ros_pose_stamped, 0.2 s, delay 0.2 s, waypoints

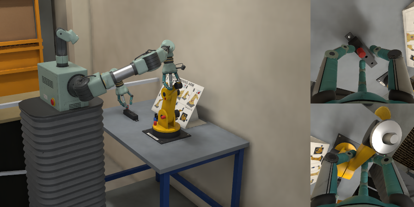R 588 -262 344, -3 -26 -96, -100 9 1, 16, tips 0 -24 146, 6 10 141, -5 10 142. L 623 282 77, 26 -17 -95, 95 -13 28, 42, tips 0 29 147, 25 -15 147, -25 -14 146. Base. Camera -850 -2006 1059, 57 75 -34, 80 -60 1
right_pose: {position: {x: 0.5877, y: -0.2618, z: 0.3444}, orientation: {x: 0.670, y: -0.731, z: 0.088, w: 0.100}}
right_gripper: {position: 0.0159}
right_thumb: {thumb_x: 0.0000, thumb_y: -0.0245, thumb_z: 0.1462}
right_index: {index_x: 0.0057, index_y: 0.0104, index_z: 0.1412}
right_middle: {middle_x: -0.0049, middle_y: 0.0103, middle_z: 0.1416}
left_pose: {position: {x: 0.6231, y: 0.2823, z: 0.0770}, orientation: {x: 0.752, y: 0.640, z: 0.044, w: 0.151}}
left_gripper: {position: 0.0422}
left_thumb: {thumb_x: 0.0000, thumb_y: 0.0293, thumb_z: 0.1469}
left_index: {index_x: 0.0248, index_y: -0.0147, index_z: 0.1470}
left_middle: {middle_x: -0.0254, middle_y: -0.0143, middle_z: 0.1463}
base: {forward: 0.0000, left: 0.0000, turn_left: 0.000}

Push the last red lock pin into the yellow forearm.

right_pose: {position: {x: 0.5879, y: -0.2558, z: 0.3545}, orientation: {x: 0.674, y: -0.728, z: 0.087, w: 0.093}}
right_gripper: {position: 0.0012}
right_thumb: {thumb_x: 0.0000, thumb_y: 0.0054, thumb_z: 0.1295}
right_index: {index_x: -0.0125, index_y: -0.0071, index_z: 0.1237}
right_middle: {middle_x: 0.0131, middle_y: -0.0072, middle_z: 0.1235}
left_pose: {position: {x: 0.6222, y: 0.2839, z: 0.0683}, orientation: {x: 0.752, y: 0.640, z: 0.048, w: 0.153}}
left_gripper: {position: 0.0435}
left_index: {index_x: 0.0248, index_y: -0.0146, index_z: 0.1471}
left_middle: {middle_x: -0.0257, middle_y: -0.0146, middle_z: 0.1462}
base: {forward: 0.0000, left: 0.0004, turn_left: 0.000}
